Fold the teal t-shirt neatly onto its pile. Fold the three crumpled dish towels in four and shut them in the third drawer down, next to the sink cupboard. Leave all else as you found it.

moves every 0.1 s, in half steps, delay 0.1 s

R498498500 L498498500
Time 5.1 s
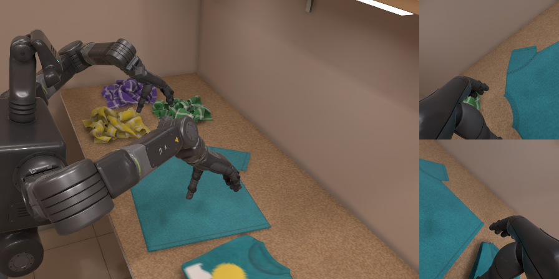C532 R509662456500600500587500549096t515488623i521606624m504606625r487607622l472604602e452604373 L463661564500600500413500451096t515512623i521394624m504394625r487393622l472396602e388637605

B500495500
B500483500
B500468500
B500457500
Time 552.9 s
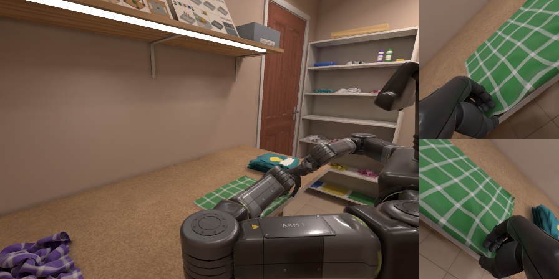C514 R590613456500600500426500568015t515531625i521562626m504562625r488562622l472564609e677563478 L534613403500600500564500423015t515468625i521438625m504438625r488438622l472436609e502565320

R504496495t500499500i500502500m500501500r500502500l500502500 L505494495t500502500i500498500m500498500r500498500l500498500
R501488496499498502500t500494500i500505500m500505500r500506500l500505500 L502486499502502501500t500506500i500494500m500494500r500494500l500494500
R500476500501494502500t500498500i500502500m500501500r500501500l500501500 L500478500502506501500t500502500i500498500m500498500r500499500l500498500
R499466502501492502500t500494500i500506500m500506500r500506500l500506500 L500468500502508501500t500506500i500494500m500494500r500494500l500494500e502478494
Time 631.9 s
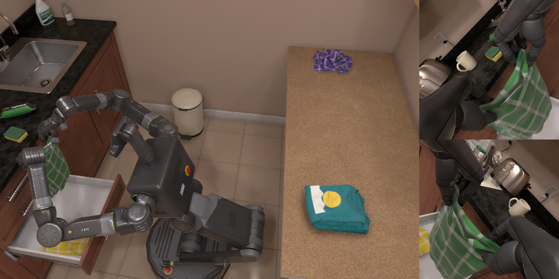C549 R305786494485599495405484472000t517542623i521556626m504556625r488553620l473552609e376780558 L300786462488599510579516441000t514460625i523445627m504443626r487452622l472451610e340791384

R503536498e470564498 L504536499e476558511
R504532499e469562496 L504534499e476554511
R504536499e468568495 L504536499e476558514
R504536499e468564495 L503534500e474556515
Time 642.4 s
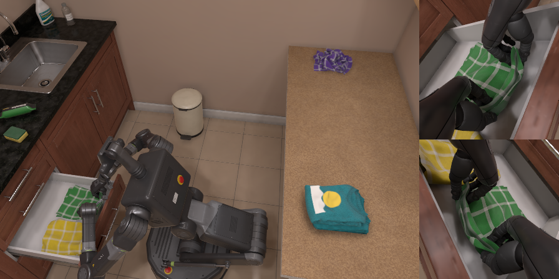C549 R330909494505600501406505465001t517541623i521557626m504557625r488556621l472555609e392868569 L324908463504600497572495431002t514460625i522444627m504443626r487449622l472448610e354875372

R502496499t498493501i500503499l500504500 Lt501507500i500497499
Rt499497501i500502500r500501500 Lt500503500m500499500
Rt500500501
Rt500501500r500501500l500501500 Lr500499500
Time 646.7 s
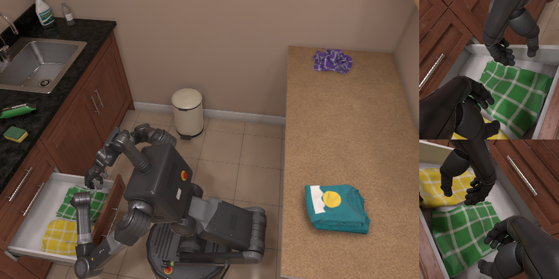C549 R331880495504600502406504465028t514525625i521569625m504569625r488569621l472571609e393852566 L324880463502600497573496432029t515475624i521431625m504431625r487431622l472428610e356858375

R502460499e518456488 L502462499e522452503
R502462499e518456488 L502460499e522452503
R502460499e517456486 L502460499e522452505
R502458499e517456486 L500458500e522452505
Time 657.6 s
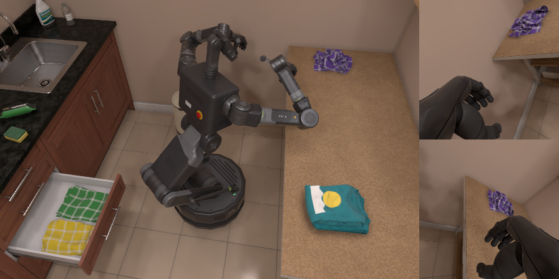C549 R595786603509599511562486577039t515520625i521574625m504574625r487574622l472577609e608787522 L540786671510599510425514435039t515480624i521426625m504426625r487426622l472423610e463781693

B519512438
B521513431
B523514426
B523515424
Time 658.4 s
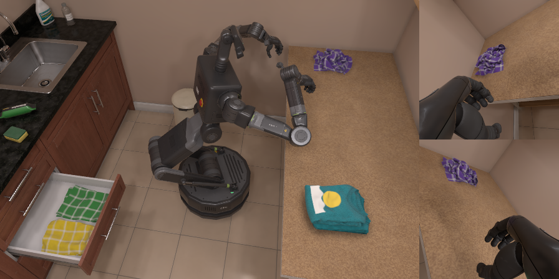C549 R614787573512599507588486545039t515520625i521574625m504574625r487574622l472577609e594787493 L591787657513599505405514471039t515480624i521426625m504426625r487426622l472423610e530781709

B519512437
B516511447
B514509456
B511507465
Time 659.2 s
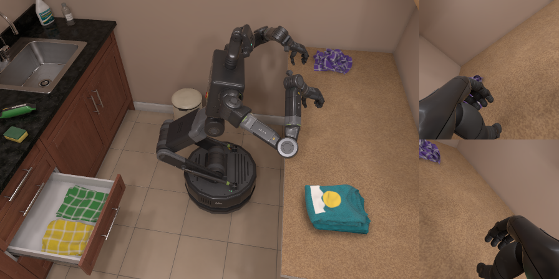C549 R620787550514599503597486520039t515520625i521574625m504574625r487574622l472577609e578786479 L620787637514599501401514498039t515480624i521426625m504426625r487426622l472423610e574781703

B514532491
B517539488
B517537489
B512527492
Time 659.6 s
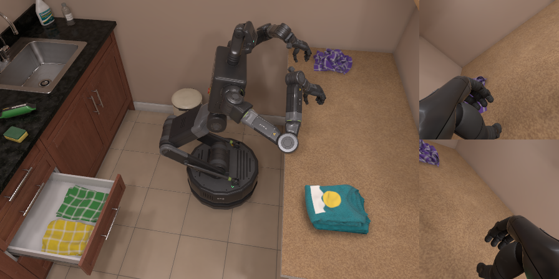C549 R624787558514599503597486518039t515520625i521574625m504574625r487574622l472577609e582787489 L627786646514599501401514500039t515480624i521426625m504426625r487426622l472423610e582781713

hold
hold
B500499500
B501501499
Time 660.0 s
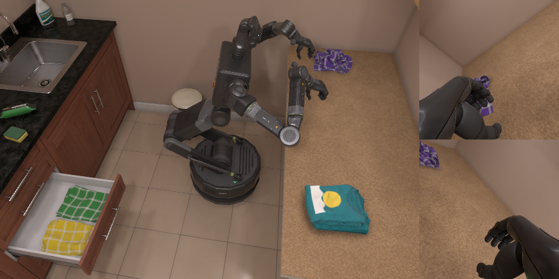C549 R627786563514599502598486516039t515520625i521574625m504574625r487574622l472577609e583787493 L631786651514599500401514501039t515480624i521426625m504426625r487426622l472423610e589781718

L506504511498498501500 B501503499
B502505499
B502506499
B502506498
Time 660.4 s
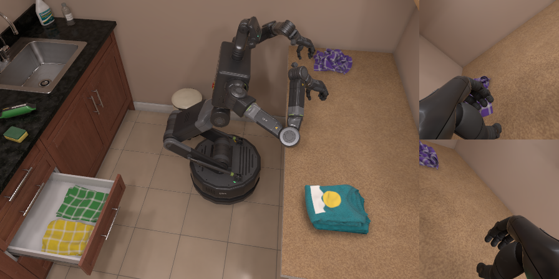C549 R628787564514599502598486516039t515520625i521574625m504574625r487574622l472577609e584787495 L632787651514599500401514501039t515480624i521426625m504426625r487426622l472423610e590781719

B503506498
B503506498
B503507498
B504508497
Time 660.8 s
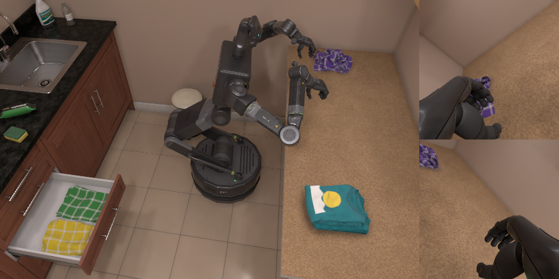C549 R629786565514599502598486516039t515520625i521574625m504574625r487574622l472577609e584786497 L633786653514599500401514502039t515480624i521426625m504426625r487426622l472423610e592781721

B504508497
B504509497
B504509498
B504509497
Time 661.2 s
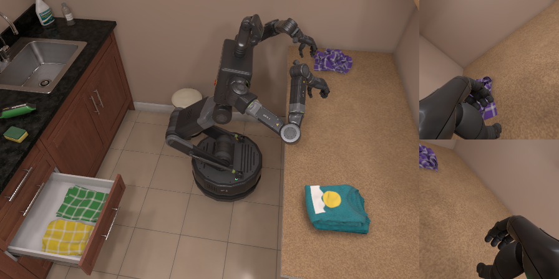C549 R631787568514599502598486515039t515520625i521574625m504574625r487574622l472577609e586787500 L636786656514599500401514502039t515480624i521426625m504426625r487426622l472423610e595781724

B504510497
B504510497
L498498501 B504510497
B504510497
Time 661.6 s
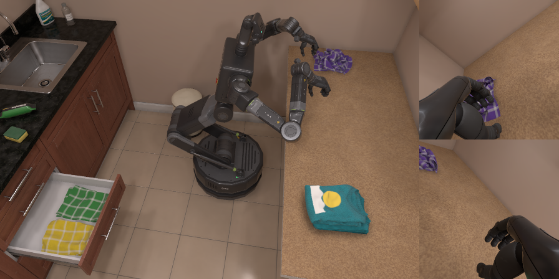C549 R633787571514599502598486514039t515520625i521574625m504574625r487574622l472577609e587787503 L639786659514599500401514503039t515480624i521426625m504426625r487426622l472423610e598781727

B505510497
B505509497
B504509497
B504509497
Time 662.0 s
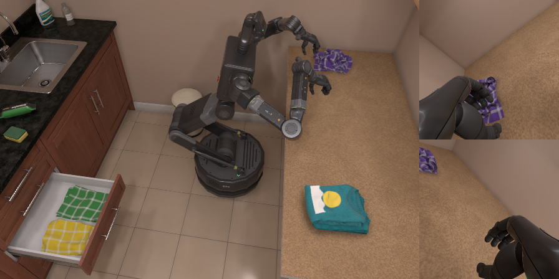C549 R634787574514599502598486513039t515520625i521574625m504574625r487574622l472577609e588787506 L641786661514599500401514504039t515480624i521426625m504426625r487426622l472423610e601781731

B504509497
B503508498
B503508498
B503507498
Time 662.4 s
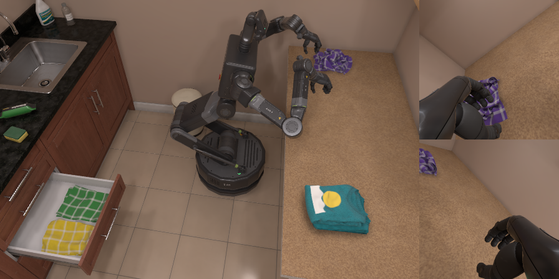C549 R636787577514599502598486512039t515520625i521574625m504574625r487574622l472577609e589786509 L644787664514599500401514505039t515480624i521426625m504426625r487426622l472423610e604781734

B503506498
B502506498
B502505498
B502504499
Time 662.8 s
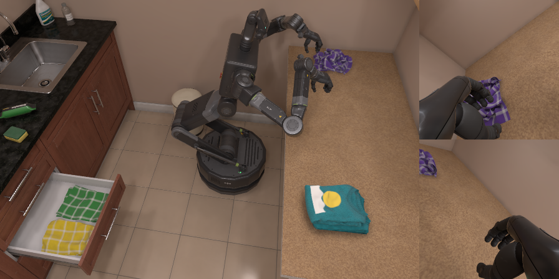C549 R638787579514599502598486512039t515520625i521574625m504574625r487574622l472577609e590786512 L646787666514599500401514506039t515480624i521426625m504426625r487426622l472423610e606781736

B502504499
hold
B501502499
hold
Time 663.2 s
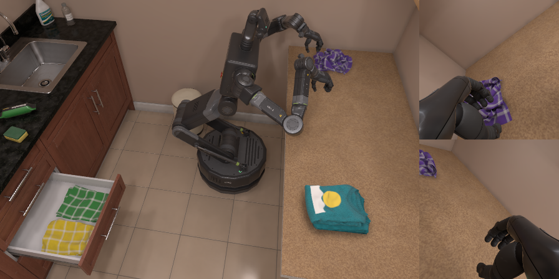C549 R639787580514599502598486511039t515520625i521574625m504574625r487574622l472577609e591786513 L647787667514599499401514506039t515480624i521426625m504426625r487426622l472423610e608781737

hold
hold
hold
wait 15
B497497499
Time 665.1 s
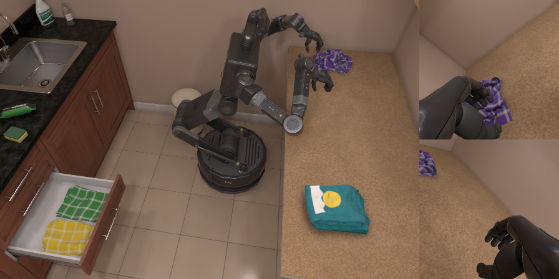C549 R639787580514599502598486511039t515520625i521574625m504574625r487574622l472577609e591787513 L647786667514599499401514506039t515480624i521426625m504426625r487426622l472423610e608781737

B487490496
B474480492
B465473489
B463471488
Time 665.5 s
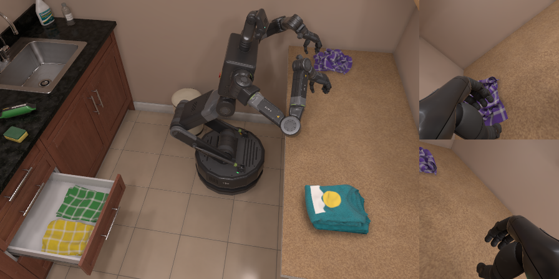C549 R633787576513599501599487510039t515520625i521574625m504574625r487574622l472577609e583786509 L643787663513599499401513507039t515480624i521426625m504426625r487426622l472423610e603781733

B468476489
B479484493
hold
hold
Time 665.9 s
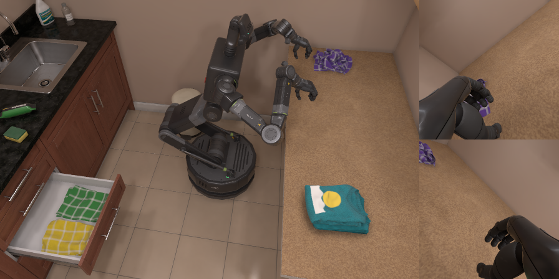C549 R614786563515599502599485507039t515520625i521574625m504574625r487574622l472577609e565787499 L626786650515599499402515510039t515480624i521426625m504426625r487426622l472423610e592781722

hold
hold
hold
hold
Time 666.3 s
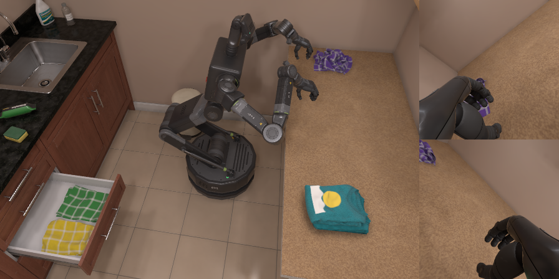C549 R616787564514599501599486507039t515520625i521574625m504574625r487574622l472577609e565787499 L629787651514599499401514510039t515480624i521426625m504426625r487426622l472423610e592781722

hold
hold
hold
hold
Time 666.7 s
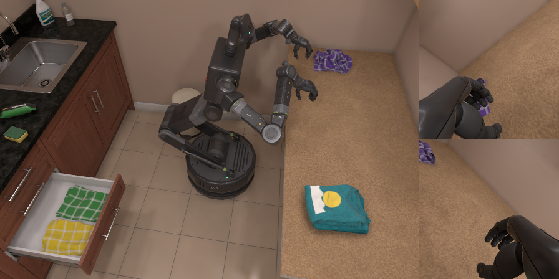C549 R615787564514599501599486507039t515520625i521574625m504574625r487574622l472577609e565787499 L628786651514599499402514510039t515480624i521426625m504426625r487426622l472423610e592781722

L511502514500498503500e487492516
L528506529501498504500e474488531
L538510539499498506500e469492532
L541516539501498507500
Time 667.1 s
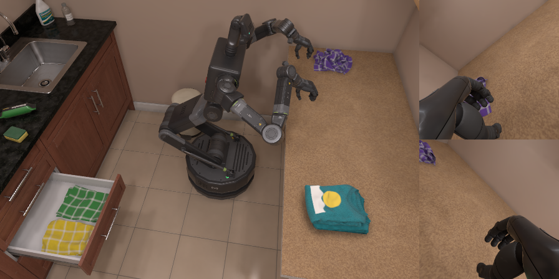C549 R615787564514599501599486507039t515520625i521574625m504574625r487574622l472577609e565787499 L631787654512599499401512509039t515480624i521426625m504426625r487426622l472423610e589780725

L545522541501496507500
L549526543501496507500
L550532544500496510500
L551534542500496510500
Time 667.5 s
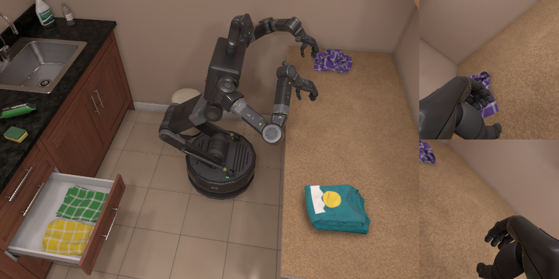C549 R615787564514599501599486507039t515520625i521574625m504574625r487574622l472577609e565787499 L641792663506600500400506507039t515480624i521426625m504426625r487426622l472423610e584781729

L550540537500496510500
L546542532500498510500
L538544526500500510500
L533542522502500509500
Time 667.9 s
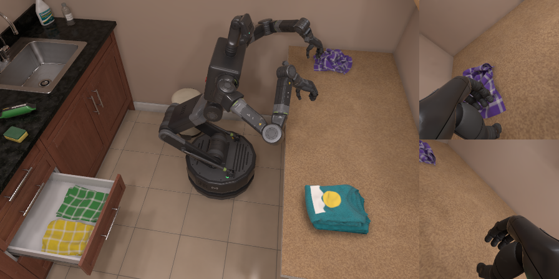C549 R615787564514599501599486507039t515520625i521574625m504574625r487574622l472577609e565787499 L652801671497600500400497505039t515480624i521426625m504426625r487426622l472423610e583783730

L529540518502500509500
L524534514501500507500
L512520506
L501506502
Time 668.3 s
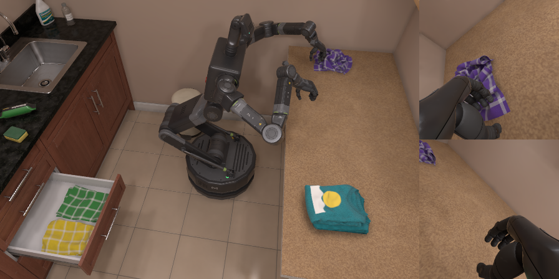C549 R615787564514599501599486507039t515520625i521574625m504574625r487574622l472577609e565787499 L659811676490599500401490505039t515480624i521426625m504426625r487426622l472423610e585786728

hold
hold
hold
L499496498
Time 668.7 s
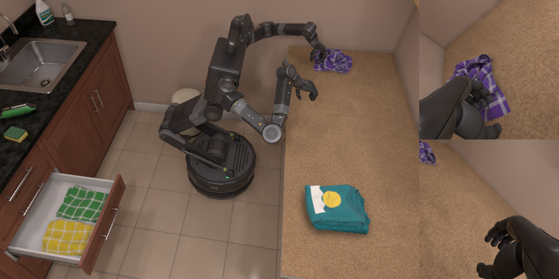C549 R615787564514599501599486507039t515520625i521574625m504574625r487574622l472577609e565786499 L659812676490599500401490505039t515480624i521426625m504426625r487426622l472423610e584786728

L499496496
L498494494
hold
hold
hold
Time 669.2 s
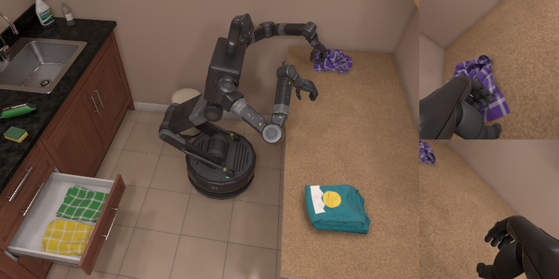C549 R615787564514599501599486507039t515520625i521574625m504574625r487574622l472577609e565787499 L659811675490599500401490505039t515480624i521426625m504426625r487426622l472423610e585786728

L497512500
L496530501
L497540502
L497544502
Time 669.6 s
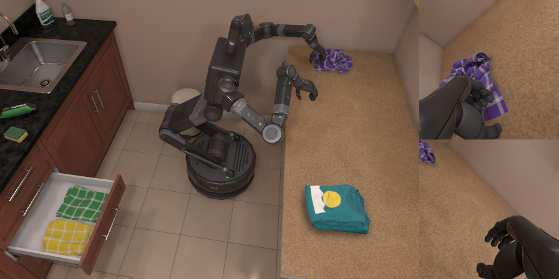C549 R615787564514599501599486507039t515520625i521574625m504574625r487574622l472577609e565787499 L659816676490599500401490505039t515480624i521426625m504426625r487426622l472423610e584787728

L497542500
L497534500
L497518500
L497504500
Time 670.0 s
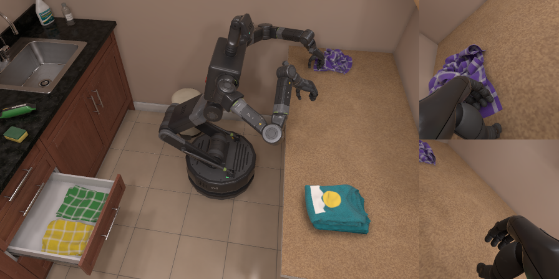C549 R615787564514599501599486507039t515520625i521574625m504574625r487574622l472577609e565787499 L659824676490599500401490505039t515480624i521426625m504426625r487426622l472423610e582790729

hold
hold
L493502485i499500501m500499500
L490502467501502502500
L487502457
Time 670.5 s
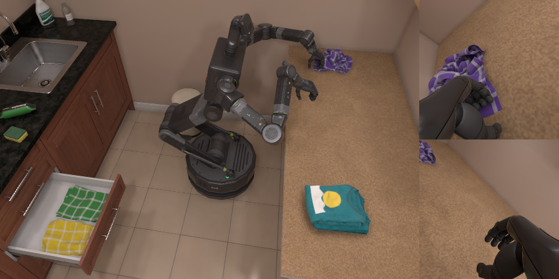C549 R615787564514599501599486507039t515520625i521574625m504574625r487574622l472577609e565787499 L659824675491600500401491505039t515480624i521426625m504426625r487426622l472423610e582790729

L487502454
L486502453500504503500i501499500
L485502448
L483502447501504502500i501498500
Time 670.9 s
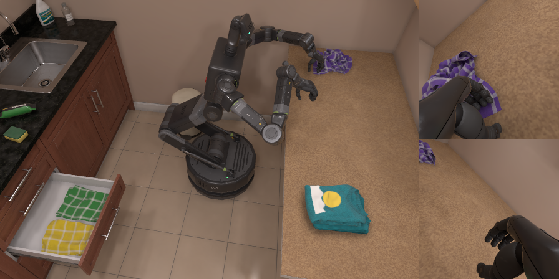C549 R615787564514599501599486507039t515520625i521574625m504574625r487574622l472577609e565787499 L657824666490600501401490507039t515480624i520427626m504426625r487426622l472423610e586792725

L483502442500504500500i501498500
L480502439498504501500
L479502435500506503500i502499500
L478502433
